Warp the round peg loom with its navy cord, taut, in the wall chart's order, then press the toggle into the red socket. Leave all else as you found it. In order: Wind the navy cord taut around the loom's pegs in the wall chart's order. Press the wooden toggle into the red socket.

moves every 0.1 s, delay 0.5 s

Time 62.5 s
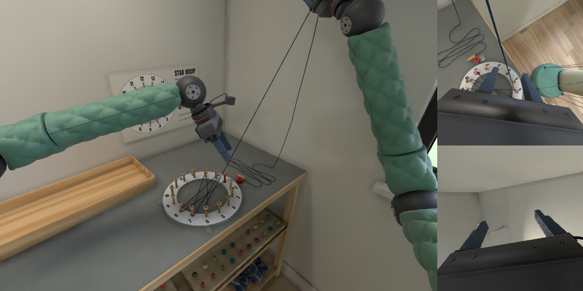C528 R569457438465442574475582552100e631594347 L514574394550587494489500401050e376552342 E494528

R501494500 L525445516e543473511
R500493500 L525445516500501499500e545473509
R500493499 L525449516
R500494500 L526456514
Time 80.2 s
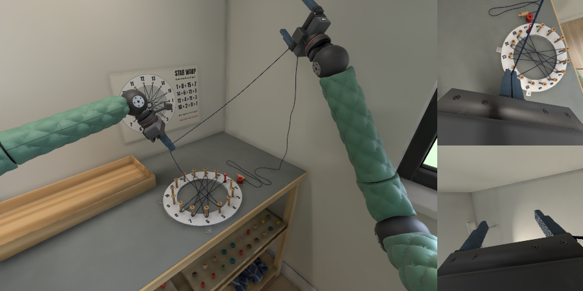C528 R559486443465443574476582552100e624617342 L459600428550586509516501401000e353565325 E494528

R513501485e513503490 L522509514
R521494484e520497490 L526500516
R525488484e524492490 L527495511500501500500
R526485482e527488489 L527490496500502500500
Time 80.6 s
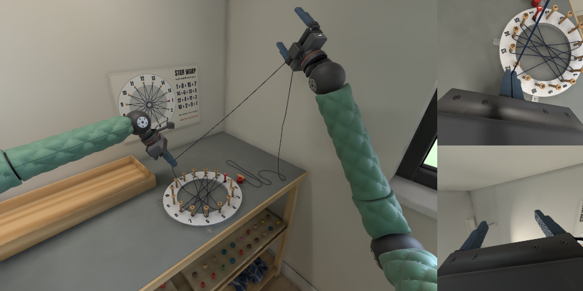C528 R556494436465443574476582552100e622626337 L461617428550586508516500401000e353573324 E494528

R526484480e528488487 L526488483501503500500
R526484479e527488486 L527494477501504500500
R522487482e523491487 L526502479500504500500
R518491484e519494488 L524506482500504500500
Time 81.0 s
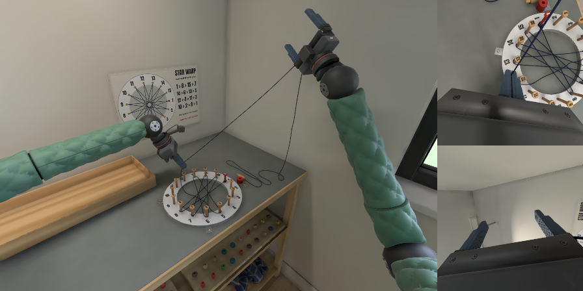C528 R564493430465443574476582552100e631625332 L471619434550586507515500401000e362574332 E494528

R513494487e514496490 L520507486500503500500
R505496492e507498495 L512503491
R501497496e501500499
Re498501501
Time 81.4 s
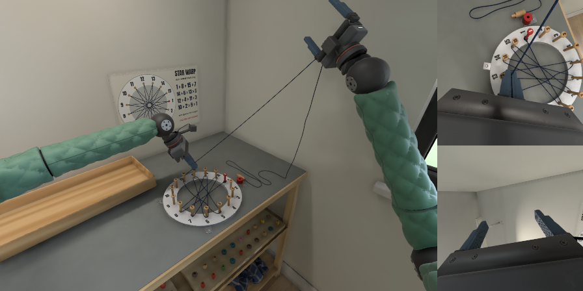C528 R576488422465443574476582552100e642621326 L483618426550586505509501400000e365574334 E494528

hold
hold
hold
hold
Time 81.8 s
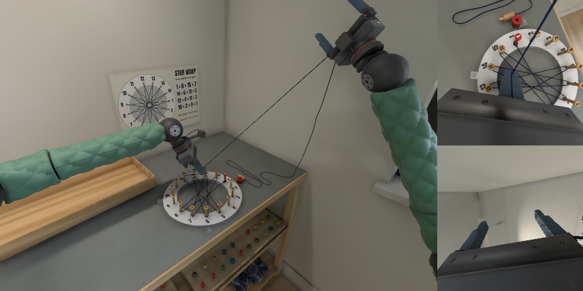C528 R579486419465443574476582552100e647619323 L488620422550587504507501400000e367574335 E494528

hold
R501495497 L498492499
R504493497 L494486499
R505492497 L491485500500499499500
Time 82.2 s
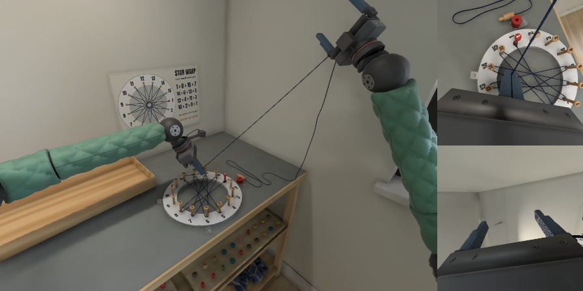C528 R580486419465443574476582552100e647619323 L488620422549587504507501400000e367574335 E494528

R505492497 L490486500
R504492497 L492490500
R503493497 L495495500500499499520
R502495498
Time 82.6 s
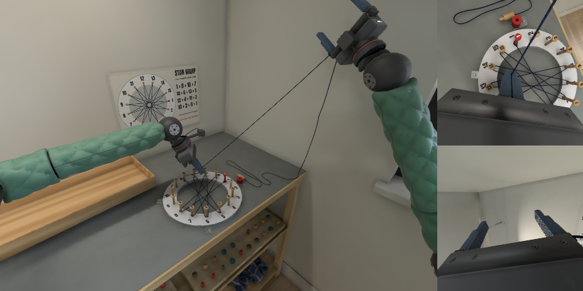C528 R581485419465443574476582552100e648618323 L486618423549587504507501400000e366573334 E494528

R500497499
hold
L499496499500500500530
R501496498 L502486499
